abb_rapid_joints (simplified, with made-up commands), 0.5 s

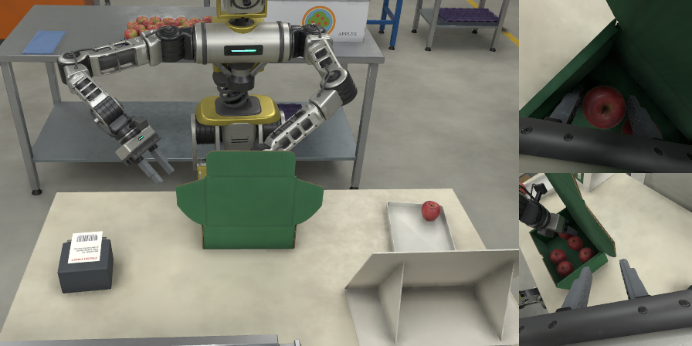R joints 80 69 -81 98 113 -51 -39, 517 -245 226, 38 61 -70, 85 -53 0, 42. L joints 89 7 -120 75 77 -64 106, 522 51 36, 27 16 -95, 49 -87 0, 64. Torso joints 418. Base. Camera 1730 -169 1062, -81 12 -57, 12 99 3
T_ROB_R: MoveAbsJ [80.1,68.7,-81.1,97.6,113.2,-51.4,-38.9], v10, fine, tool0;
T_ROB_R: g_MoveTo 42.3;
T_ROB_L: MoveAbsJ [88.8,7.0,-120.4,75.3,76.8,-63.9,105.8], v10, fine, tool0;
T_ROB_L: g_MoveTo 63.8;
Set_torso [417.5];
Set_base [0.0,0.0,0.0];

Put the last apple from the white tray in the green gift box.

T_ROB_R: MoveAbsJ [80.1,68.6,-81.1,97.6,113.2,-51.5,-38.9], v10, fine, tool0;
T_ROB_L: MoveAbsJ [99.0,14.8,-116.7,85.8,82.2,-69.6,103.2], v200, fine, tool0;
